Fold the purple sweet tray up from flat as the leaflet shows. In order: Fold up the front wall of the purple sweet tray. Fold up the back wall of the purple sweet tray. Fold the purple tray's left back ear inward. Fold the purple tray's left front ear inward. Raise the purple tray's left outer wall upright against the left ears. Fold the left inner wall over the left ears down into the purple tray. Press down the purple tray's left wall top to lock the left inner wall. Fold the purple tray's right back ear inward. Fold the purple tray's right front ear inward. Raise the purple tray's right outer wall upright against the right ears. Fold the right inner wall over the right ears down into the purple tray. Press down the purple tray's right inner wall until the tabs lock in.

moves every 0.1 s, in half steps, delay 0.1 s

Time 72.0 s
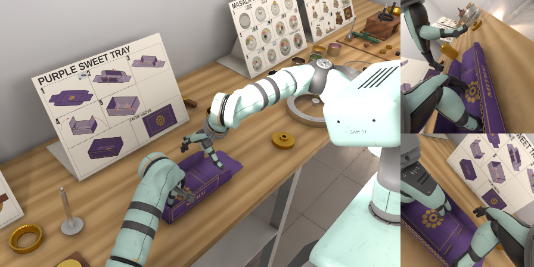C540 R514676431516597484430523568081t513469589i518610590m503611591e589624460 L496692412495600500473499404070t513502604i518419605m503420605e478668322

L502518498
L502520500
R500500502 L500522500m501499501
hold
hold
Li501499500
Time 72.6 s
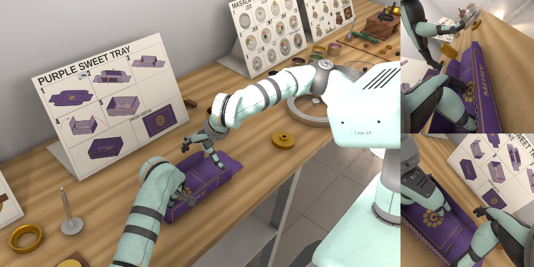C540 R514676431516597484430522568081t513469589i518610590m503611591e588624460 L496692412495600502473501404070t512503604i517420605m503420605e479670322

Lt501499500m501498501
hold
R498496500 Lt501499501i502499501
Lm501497501
Lt501499501
Lm501497501
Lt501499500i501498499m501499500
R500498502500496500500t500503503i500495504m500496503 Lt500493501i500502500m500502500
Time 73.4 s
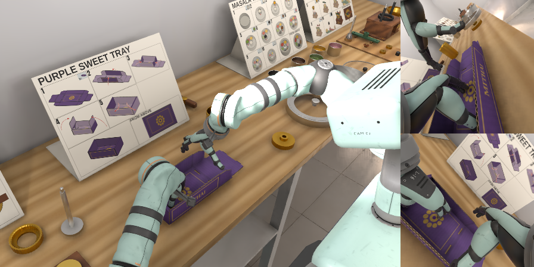C540 R514676431516597484430522568081t513469589i518610590m503611591e588624460 L496692412495600502473501404070t513502605i518420606m504420605e479670322

R501496508500488502500t500509507i500489508m500490507 Lt500486501i500506501m500504500
R501496514498478502500t500511508i500487509m500488509 Lt501484501i500508501m500505500
R504498518498468502500t500509506i500487508m500488508 Lt501487501i500506501m500504500
R502498522500464502500t500506504i500488507m500489507 Lt501488501i500505501
R502498522500464502500t500504503i500496503m500495504 Lt501490501m500501501
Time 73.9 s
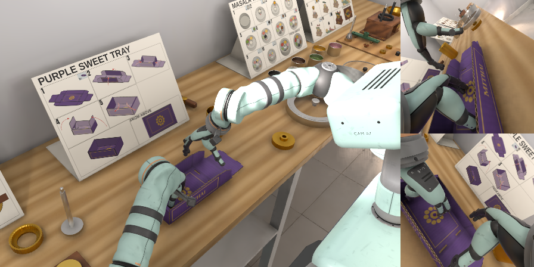C540 R514675434517598487418521553081t513480598i518595600m503597601e592627462 L496692412495600502473500404068t512502605i517420606m503422605e478670322

R502498520500464502500t500504503i500496503m500496503 Lt501492501i501503501m500500501
R502498520500464502500t500505503m500496502 Lt501493500i501502500m500499500
R502496522500464502500t500505503i500498501m500499500
R502496522498464502500t500507501i500493502m500495501 Lt501494501
R502498520498464502500t500502501i500499501m500499501 Lt501495501
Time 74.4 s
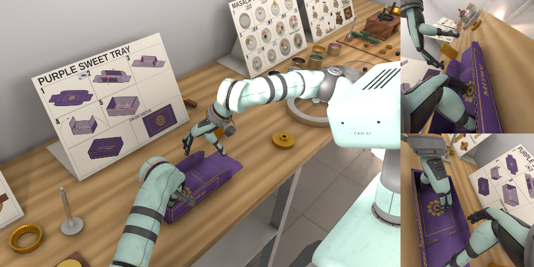C540 R515675439519598494404520521081t513486602i518590604m503591604e597633465 L496692412495600502473501404069t512502604i517419606m503422605e479670321

R502498520500464504500t500502501m500499501 Lt501496501i501502500m500498501
R502498520500464504500 Lt501497500i501501500
R502498522500464502500 Lt501498500
R502498520500464502500 Li501500500
R502498520500464502500
